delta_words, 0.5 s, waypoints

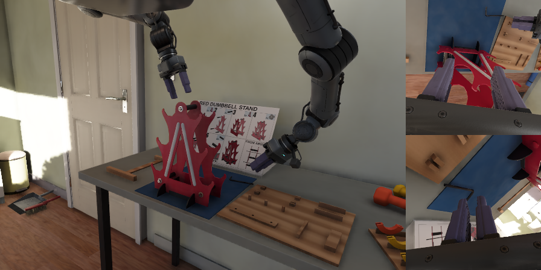R 202 321 875, -67 70 25, -70 -49 -51, 14. L -79 74 955, 35 92 -19, 80 -40 -45, 56. Base. Camera 400, 1 24 97, 100 -4 0

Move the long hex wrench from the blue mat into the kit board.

R left 4 down 35 away 19 tipaway 28 ccw 30 tipright 11 L right 0 B500500500
